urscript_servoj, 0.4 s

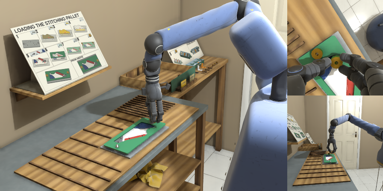R joints 135 50 -134 119 -71 20 10, 658 -359 79, 0 0 -100, -78 63 0, 17, tips 0 -20 176, 15 20 177, -15 19 177. Torso joints 477. Base. Camera -132 906 826, 51 -77 -39, -84 -54 -3
servoj([2.3524, 0.8761, -2.3349, 2.0684, -1.2473, 0.3512, 0.1694])
rq_move(227)
set_thumb([0.000, -0.020, 0.176])
set_index([0.015, 0.020, 0.177])
set_middle([-0.015, 0.019, 0.177])
set_torso([0.477])
set_base([0.000, 0.000, 0.0000])

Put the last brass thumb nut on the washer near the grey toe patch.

servoj([2.3151, 0.8139, -2.2844, 2.0754, -1.2217, 0.3599, -0.4717])
rq_move(251)
set_thumb([0.000, -0.011, 0.172])
set_index([0.015, 0.012, 0.175])
set_middle([-0.015, 0.010, 0.175])
set_base([0.000, 0.000, -0.0003])
